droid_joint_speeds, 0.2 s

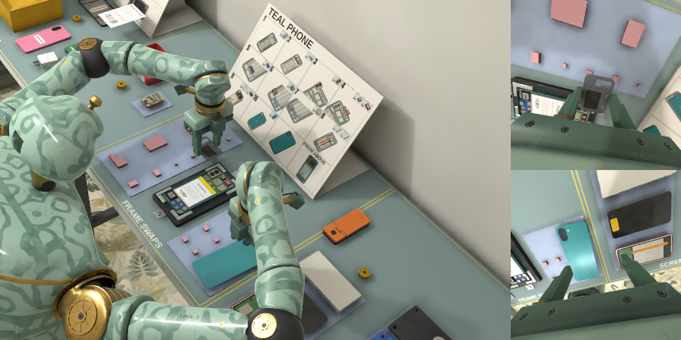R joints 150 54 -109 118 -101 111 -151, 480 -239 102, 0 0 -100, -8 -100 0, 87. L joints 122 20 -88 81 -121 120 -67, 607 86 58, -1 0 -100, 100 4 -1, 49. Torso joints 116. Base. Camera -48 -757 1145, 48 48 -74, 78 -62 10

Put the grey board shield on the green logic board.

[0.00, 0.00, 0.00, 0.00, 0.00, 0.00, 0.00, 0.21, -0.05, -0.45, 0.04, -0.09, 0.00, -0.05, 0.33, 0.58, 0.000, 0.000, 0.000, 0.00]
